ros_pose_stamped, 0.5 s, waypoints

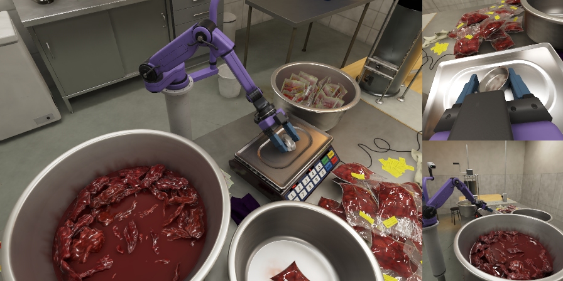R 573 154 135, 82 16 -56, 19 -98 0, 67. Camera 956 -435 834, -57 38 -73, 55 83 0
pose: {position: {x: 0.5729, y: 0.1540, z: 0.1348}, orientation: {x: -0.878, y: -0.082, z: -0.469, w: 0.045}}
gripper: {position: 0.0671}

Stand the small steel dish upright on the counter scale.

pose: {position: {x: 0.5699, y: 0.1500, z: 0.1320}, orientation: {x: -0.880, y: -0.084, z: -0.466, w: 0.042}}
gripper: {position: 0.0940}
